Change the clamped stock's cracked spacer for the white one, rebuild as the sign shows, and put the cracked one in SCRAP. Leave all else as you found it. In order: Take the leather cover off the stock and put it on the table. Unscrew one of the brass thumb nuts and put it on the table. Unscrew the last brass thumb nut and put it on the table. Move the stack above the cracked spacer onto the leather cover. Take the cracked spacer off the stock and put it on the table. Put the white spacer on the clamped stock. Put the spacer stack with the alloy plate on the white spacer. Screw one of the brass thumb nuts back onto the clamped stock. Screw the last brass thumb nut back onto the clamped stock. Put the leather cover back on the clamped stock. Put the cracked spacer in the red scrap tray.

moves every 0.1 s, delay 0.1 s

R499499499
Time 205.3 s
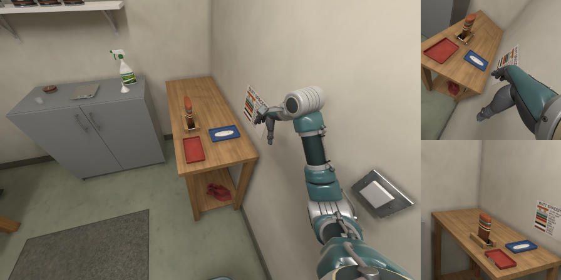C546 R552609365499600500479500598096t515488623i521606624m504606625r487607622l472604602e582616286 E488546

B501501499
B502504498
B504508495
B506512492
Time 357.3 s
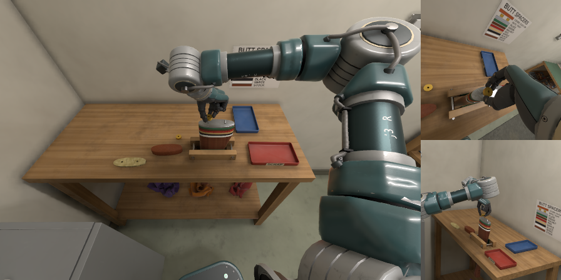C548 R503590354500600500563500578020t515528625i524562626m506562624r490541560l478540555e570530318 E482548

R501501499t501504499r500500502
R500502499t501505499m500499500r500500501
R500504499r500500499l501500499
R501506499l501501499
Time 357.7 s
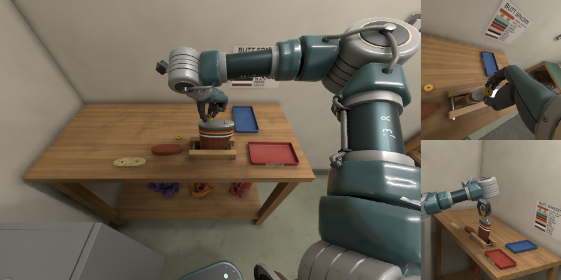C548 R502591354500600500562500578020t515528624i524562626m506562625r490541562l478539556e570531318 E482548

R501506499
Rt501506499i499495499l500501499
Ri499495498r500501499
Rl500500499
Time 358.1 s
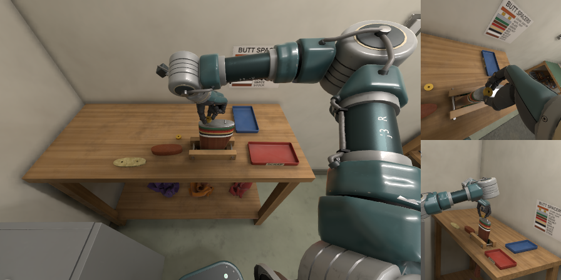C548 R502593354500600500562500578019t515528624i524562626m506562625r490541561l479541555e569531319 E482548

Rt502505499
R502502499i499496499
R502506499t502506499i499495499
R502508498500513500500t501507498m500498499r500500499l500500499e481499506
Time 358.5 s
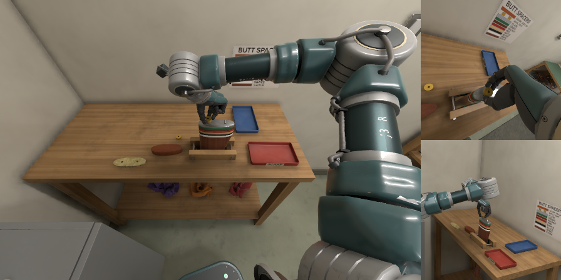C548 R502593354500600500562500578019t516528625i524562626m506562625r490542560l478540554e569531319 E482548

R502505498499534500500t501508498i499494498r500500498e460482505
R501502499499549500500e448473502
R502501499499555500500t501510498i499493498m500497499l500501499e449483502
R502501500499556501500t503513497i498491498m500495499r500501498e456494503
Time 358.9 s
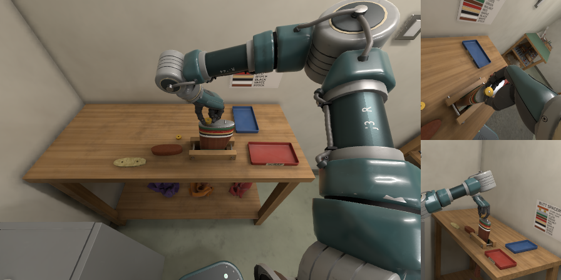C548 R503594354500600500596500527018t514528624i524561626m506562624r490542558l478541553e555523319 E482548

R503501500499556501500t504515496i498491497m500494498l500501498
R502501500499556501500t504514496m500495498
R502501500499555501500t504511498i499493498m500497499
R503501500499555501500t504508498i499494498e488517507
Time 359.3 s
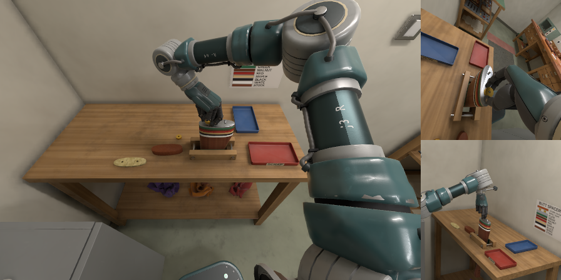C548 R503594354500600500591500458017t514529624i524561625m506562625r490543557l478542551e548525321 E482548

R503501500499556501500t504507499i499495499m500497499
R503501500499556501500t504506499m500498499l501500501
R503501501500556501500t503504499i499495499r500499502l501499502
R503501501500556501500i499496498m500498499r500499503
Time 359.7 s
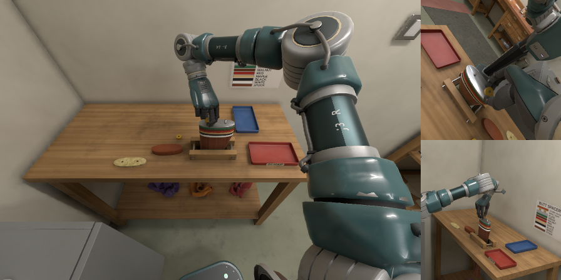C548 R502594354500600500532500405019t514529624i524562626m506563625r490543557l478542552e550530322 E482548

R503501500500555501500t502502500i499496499r500499503l501499503
R502501500500555502500t501503500i499496499r500499503
R501501501500556502500t500505499i499495499m499491497r500500501
R501501502500556502500t500509498i498493498m499489496r499500499l500500499
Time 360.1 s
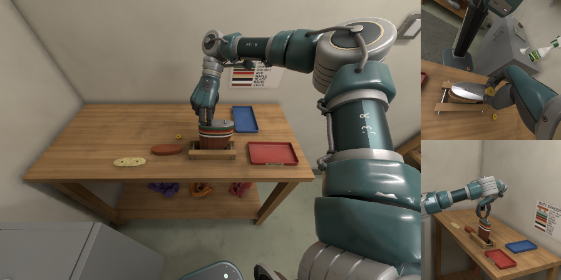C548 R502594354501600500445500416017t517531624i524561626m507565626r490541561l479540555e569531319 E482548

R502501502501555502500t500506498m499492497r499500497l500500498e540500483
R502501503501552502500t499503499i499494498m500494498r500501497e537503483
R503501503501549502500t498501499i499495498m500495498l500501499e533507484
R503500504501544502500t498501500i499496499r500501500
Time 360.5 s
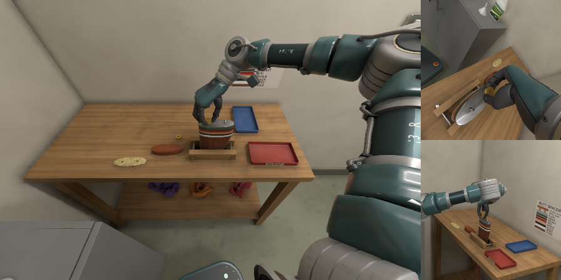C548 R502595354501600499405501468017t517531624i524561626m506565626r490542558l479540553e583531313 E482548

R503500503501539502500t498503500i499495499m500493498r500500501l500500501e516496487
R503500502501534502500t498506499i498492498m499491497
R503500501501530502500t498508498r500500499l500500499
R503500501501522501500t499504499i499496499m500496499r500500499
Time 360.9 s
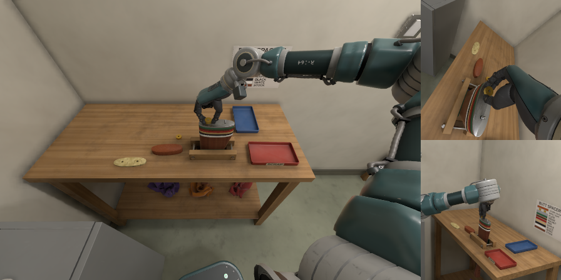C548 R502595354500600499404500527018t517530625i524562626m506563625r490542559l478541553e593527304 E482548

Rt500500499i500501500m501501500l500501500
R504500501501503500500t500499500i500502500m501502500l500500501
Rt500498500i500502500m500502500
R503499500501494500500t500498500i500501499m500502499
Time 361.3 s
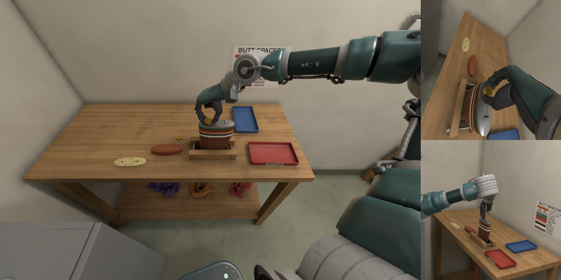C548 R502595354500600499407500537022t517529624i525565627m507565626r490542558l478541553e593524302 E482548

R502499499501483499500t500497500i499501500m500503500
R502500500501474499500t499494500i499507499m500506500r500499502l501499502
R502500500501468500500t499496500m500504500r500497503l501499504
R502500499500463500500t498497500i499505498r500499506l500500503
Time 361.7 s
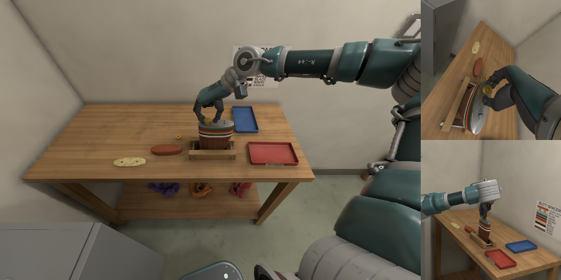C548 R502595354500600500400500503033t517524624i524572626m507571625r490541560l478540555e592532306 E482548

R501500498500458499500i500500499l500500503
R500501498501453499500i500498500m499500500
R500501499501448499500r500500502
R501501499500446499500r500500502l500500501
